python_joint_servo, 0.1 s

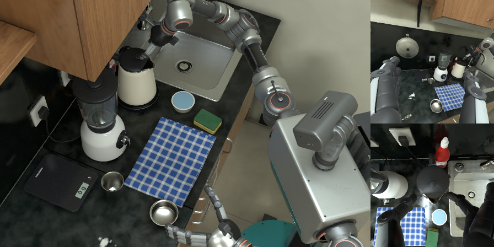R joints 83 92 -43 100 -104 106 -54, 435 -624 1125, 41 -29 -86, -58 -81 0, 62, tips 0 -42 145, 23 103 129, 0 38 146, -23 103 129. L joints 68 35 -16 121 -100 68 -73, 488 89 1284, 54 -84 -7, -84 -54 7, 126, tips 0 76 145, 23 -74 147, 0 -74 147, -23 -74 147. Torso joints 596. Base. Camera 703 614 2523, -18 -53 -83, -96 27 4
right.servo_j([1.443, 1.609, -0.753, 1.742, -1.813, 1.847, -0.945])
right.gripper.move(0.062)
right.move_thumb(0.000, -0.042, 0.145)
right.move_index(0.023, 0.103, 0.129)
right.move_middle(0.000, 0.038, 0.146)
right.move_ring(-0.023, 0.103, 0.129)
left.servo_j([1.181, 0.610, -0.286, 2.104, -1.751, 1.179, -1.269])
left.gripper.move(0.126)
left.move_thumb(0.000, 0.076, 0.145)
left.move_index(0.023, -0.074, 0.147)
left.move_middle(0.000, -0.074, 0.147)
left.move_ring(-0.023, -0.074, 0.147)
torso.move(0.596)
base.move(0.000, 0.000, 0.000)

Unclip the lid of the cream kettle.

right.servo_j([1.375, 1.641, -0.820, 1.725, -1.808, 1.709, -0.939])
right.gripper.move(0.041)
right.move_thumb(0.000, -0.030, 0.145)
right.move_middle(0.000, 0.026, 0.146)
